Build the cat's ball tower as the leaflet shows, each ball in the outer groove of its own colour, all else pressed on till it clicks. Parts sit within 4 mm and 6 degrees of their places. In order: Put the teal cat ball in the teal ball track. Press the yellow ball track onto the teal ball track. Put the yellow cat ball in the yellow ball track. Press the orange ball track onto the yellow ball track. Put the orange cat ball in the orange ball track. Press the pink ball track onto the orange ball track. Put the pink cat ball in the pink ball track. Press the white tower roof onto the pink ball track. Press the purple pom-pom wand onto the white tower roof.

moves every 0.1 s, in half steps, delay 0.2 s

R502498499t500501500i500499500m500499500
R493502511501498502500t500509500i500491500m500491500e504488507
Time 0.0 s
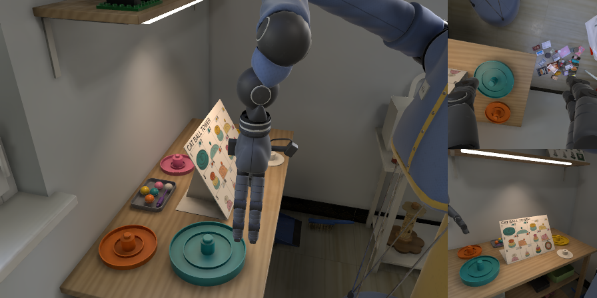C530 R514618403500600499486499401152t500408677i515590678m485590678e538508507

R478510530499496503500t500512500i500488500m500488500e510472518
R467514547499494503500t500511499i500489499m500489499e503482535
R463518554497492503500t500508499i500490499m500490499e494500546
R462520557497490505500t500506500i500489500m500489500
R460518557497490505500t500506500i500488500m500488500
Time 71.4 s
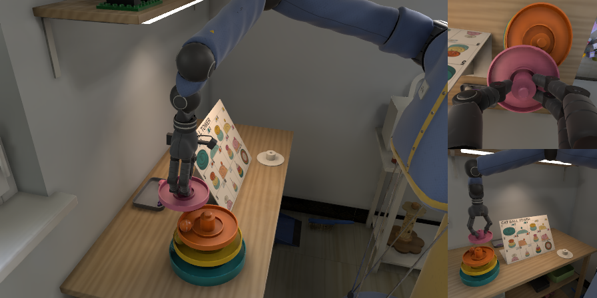C530 R474645458496600501479500402031t500473676i515526678m485527678e531527547

R553504457498504494500e496508480
R537518471498502494500
R522518484
R510510492
hold
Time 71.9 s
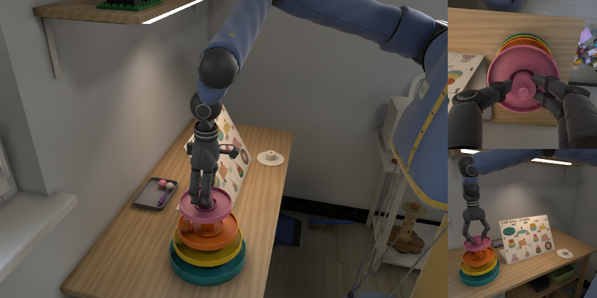C530 R489647447500600500476500403031t500473676i515526678m485527678e531524540

hold
hold
R501504497499500498500
R501512497497500499500
R502520499
R502522499
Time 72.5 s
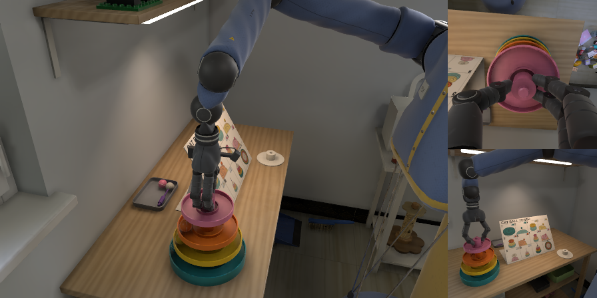C530 R489648447501600500476500403031t500473676i515526678m485527678e530525540

R501520497
R503518497
R503520497
R501522497
R502528499
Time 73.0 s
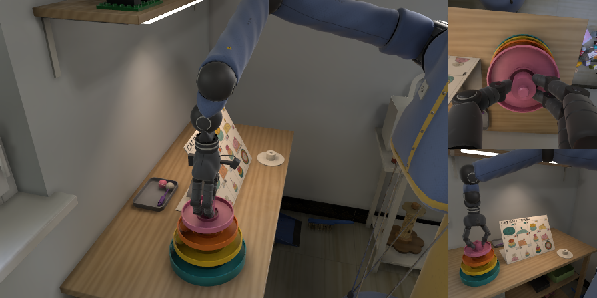C530 R489654447501600499476499403031t500473676i515526678m485527677e529530540

R502534499t500523492i500483495m500483495
Rt500525491i500480494m500481495
Rt500528489i500478493m500479494
Rt500529488m500479493
hold
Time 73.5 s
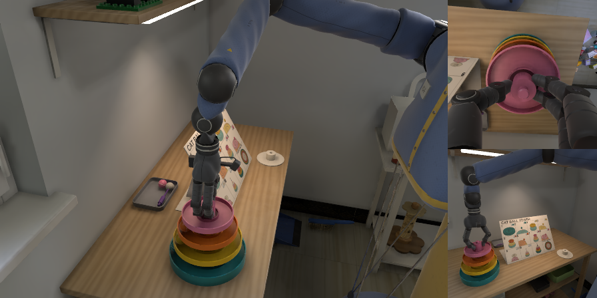C530 R489655447501600499476499403030t500473675i515525677m485526677e529531540

Rm500478493
R501518497t500530488i500477492
R502506499e499498492
R502498499t500531487i500476492m500477493
R502490499
R502488499
Rt500530488i500477492m500478493
Rt500528489i500478493m500479493
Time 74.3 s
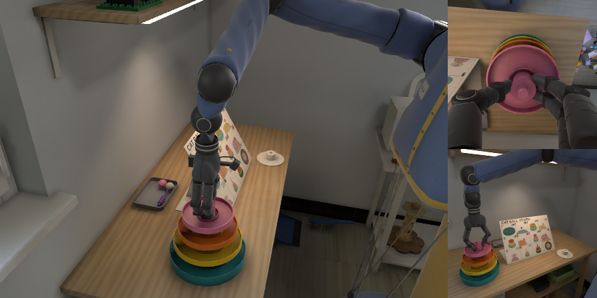C530 R489655447501600499476499403031t500472675i515525677m485526677e529530540

Rt500527489i500479493m500480493
R499492498t500520493i500484495m500485495
R499494498t500507498i500495499m500495499
Rt500499500i500501500m500501500
R499496498t500498500i500502500m500502500
Rt500498499i500503499m500503499
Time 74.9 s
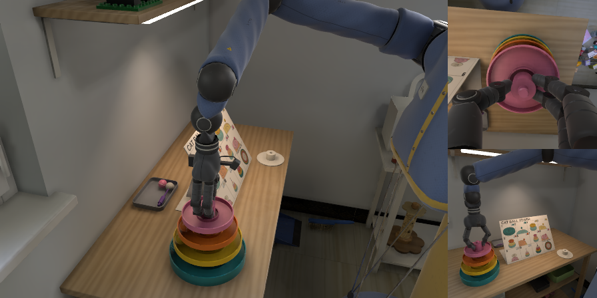C530 R489654447501600499476499403033t500471676i515526678m485527678e529530541

R502498499t500497499i500504499m500504499
R502494499t500495500i500506500m500505500
R501478497502500499500m500504501
R496458495t500498501
R489436497504502499500i500501500
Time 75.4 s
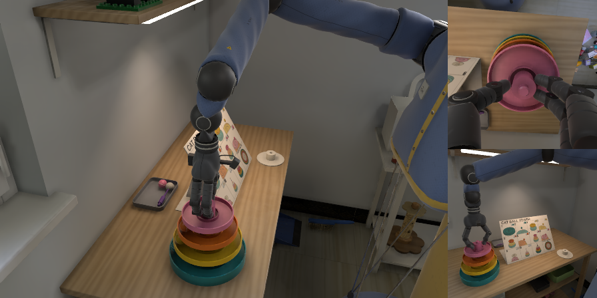C530 R489653447501600499476499403044t500466676i515533678m485532677e529529541

R479424507504506499500m500501500e512452484
R457438529506512498500e517438475
R436464548508516498500e512456473
R424498556510520497500e500498475
R422524557510522499500e489528472
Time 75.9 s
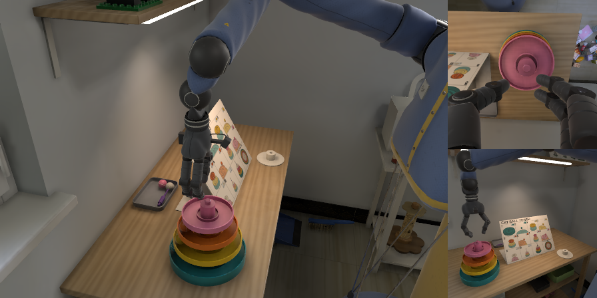C530 R482638451502600503470503405047t500465677i515534678m485534678e533518538

R424542556510522499500e484546471
R426548556509524501500e482552470
R430550556509526501500
R433548560509526501500
R439546566507526502500
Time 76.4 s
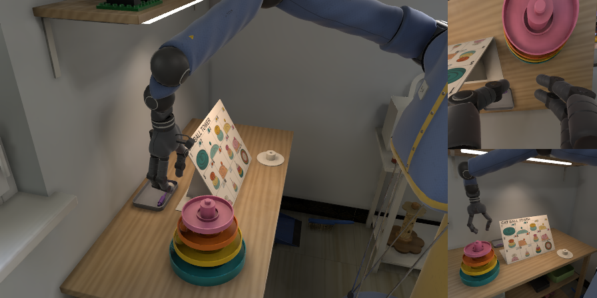C530 R461647466506599509451511413047t500465677i515534678m485534678e531523532

R444544575505526503500
R454540584504526501500
R466540589504526501500e492548513
R475536592503526501500e495540529
R483534596503526503500
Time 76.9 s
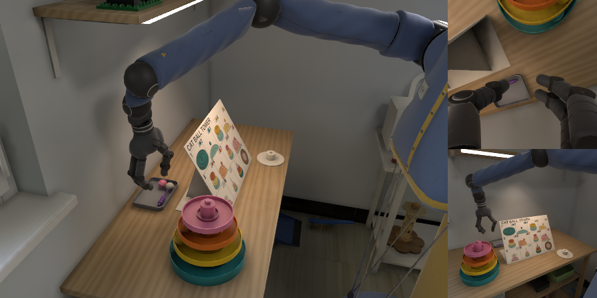C530 R446659486510599512432515428047t500465677i515534678m485534678e527537530

R486536599501524502500
R489536596501522502500
R492536593501520502500
R498536585500518500500e501536535
R500536571500516500500
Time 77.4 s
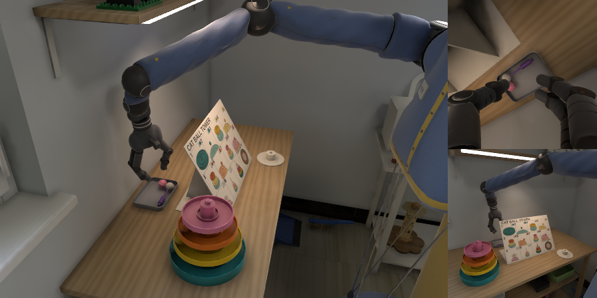C530 R440669512511599510418515445047t500465677i515534678m485534678e527546543

R502532558499512503500
R509534541
R513530527500504500500
R508516510
hold
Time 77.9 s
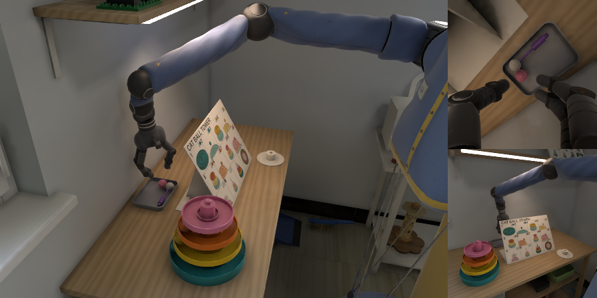C530 R441679528512599508412514454047t500465677i515534678m485534678e528552555

hold
hold
R506512500t500505500i500495500m500495500
R508528499
R511536501t500505500m500495500
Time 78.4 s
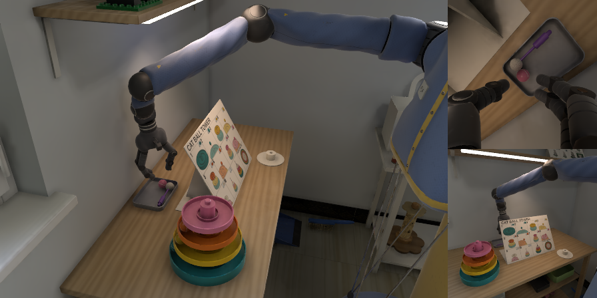C530 R441680529512599508412514455046t500465677i515534678m485534678e528554556

R508534499499500503500t500501500i500500501m500499500
R509534501t500507498i500495499m500495499
R508532499t500501500i500497500m500498500
R508528498t500506499i500495499m500496499
R504520499t500498501i500500501m500500501
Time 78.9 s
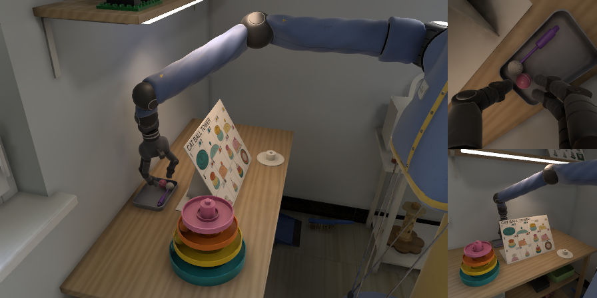C530 R443690530511599507412513455032t500473676i515528678m485527678e528559558

R504510501
hold
hold
hold
Rt500505500i500494500m500494500
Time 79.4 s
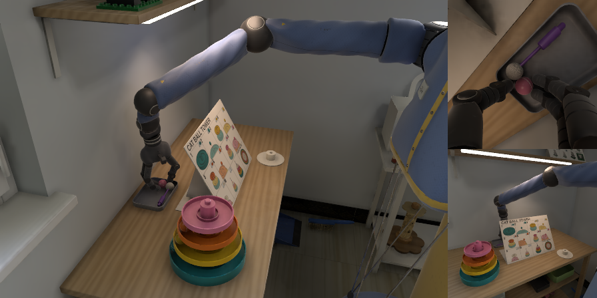C530 R443695530511599507412513455033t500472677i515527679m485527678e528563558

R501498497
Rt500505500i500494500m500494500
Rt500501499i500498499m500498499
Rt500505498i500497498m500497498
Rt500508497i500495498m500495498
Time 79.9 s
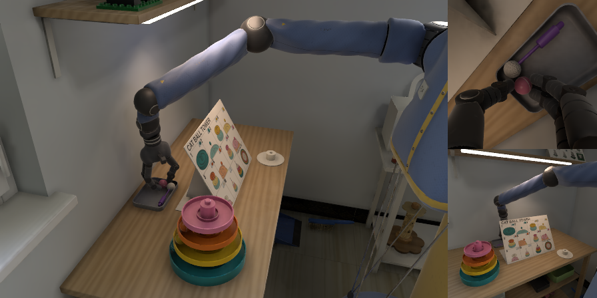C530 R443694530511599507412513455026t500475677i515523679m485523679e528563558

Rt500509497m500494498
Rt500507498m500495499
R499486498t500505499i500496499m500496499e496496482
R494470496e495488478
R490448482501496502500
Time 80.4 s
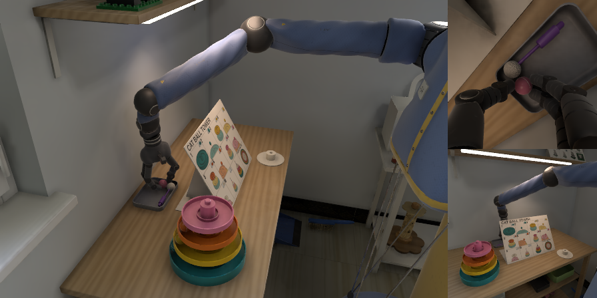C530 R443695530511599507412513455024t500476676i515522678m485523678e528563558

R490432470501492502500
R490420451501486504500
R497420432502482506500
R502428415501480508500
R503436406501478508500e500452462
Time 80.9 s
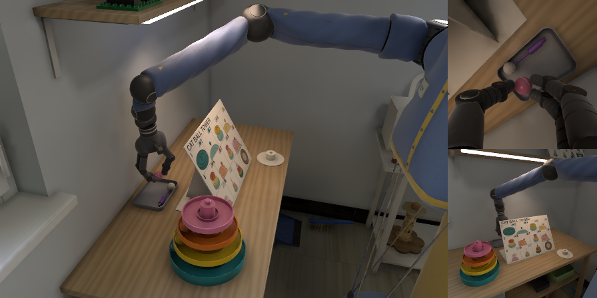C530 R440679523508599508415511448025t500475677i515522678m485523678e528553555

R508444401499474509500
R512446400499472509500
R517446402497472509500
R522450400497470511500
R529452402497470511500t500506498m500495499e506458481
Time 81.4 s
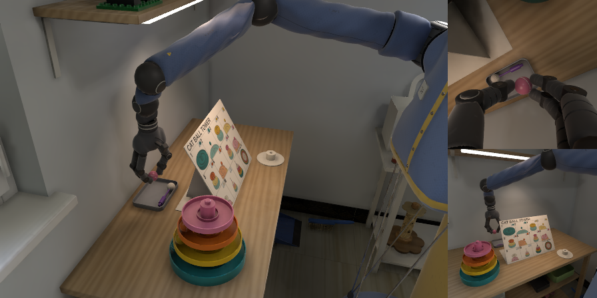C530 R442664498498600509428504430025t500476677i515522678m485523678e529539549

R538452404497470511500t500505498e508456485
R548452409496470514500t500506498e510458497
R556456413496470514500t500505498e513460506
R564458418495472512500t500506498m500495498
R569458421495474512500t500507498i500495499m500494498
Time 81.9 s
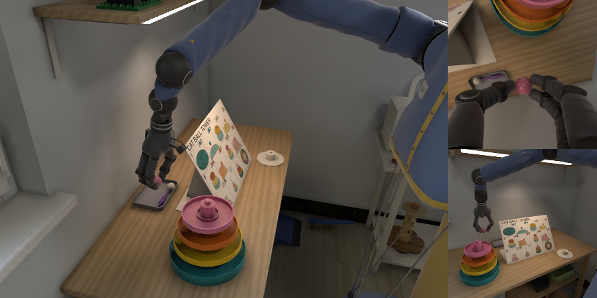C530 R451652473484599504450495413025t500476676i515523678m485523678e531526546

R571462422495476512500
R570464425495478512500i500495498e508470493
R566474430497482509500e506476485
R559484437498486507500e503488482
R548502453497490503500t500505498i500497499m500496498e498504486
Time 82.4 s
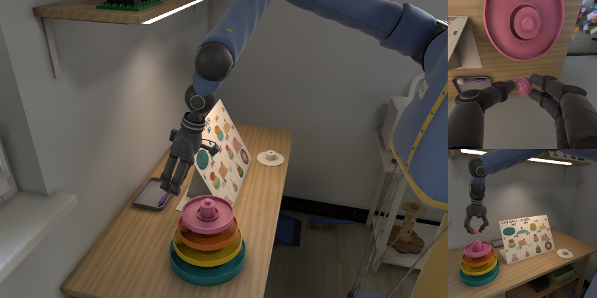C530 R469642453472596496472488405024t500476676i515522678m485523678e534516546

R533518472498494501500
R519522487
R511512494m500496499
hold
hold
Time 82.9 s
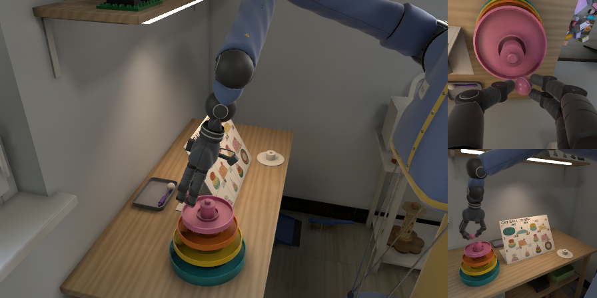C530 R478645445470595493478486403025t500476676i515522678m485523678e534515543

hold
R501518496501500502500
R501536496
R503544495
R501538496
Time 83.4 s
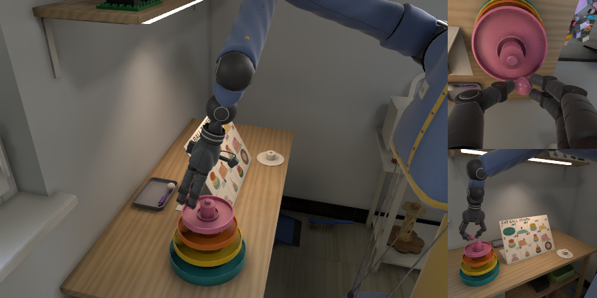C530 R478647444470595493478486403025t500476676i515523678m485523678e534516542

R503530497e493520492
R504520499501500502500e496512493
R504508499
hold
hold
